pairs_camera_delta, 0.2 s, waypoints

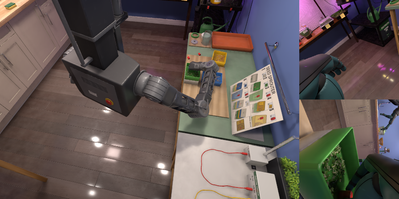R 347 -252 1332, 16 -16 97, -98 -16 13, 5, tips 15 33 124, 15 62 125, 7 43 71, -10 40 63. L -418 -470 1392, 10 59 80, -45 74 -49, 96, tips 15 24 117, 21 -116 117, 4 -118 119, -13 -118 115. Base. Camera 1775, -2 -59 -81

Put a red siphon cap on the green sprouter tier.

R: position x=+0 y=+1 z=+1 grip=-3 thumb thumb_x=+1 thumb_y=+3 thumb_z=-1 index index_x=+0 index_y=-2 index_z=-1 middle middle_x=+0 middle_y=+0 middle_z=+0 ring ring_x=+0 ring_y=+0 ring_z=+0 | L: position x=+0 y=+0 z=+0 thumb thumb_x=+0 thumb_y=+0 thumb_z=+0 middle middle_x=+0 middle_y=+0 middle_z=+0 ring ring_x=+0 ring_y=+0 ring_z=+0
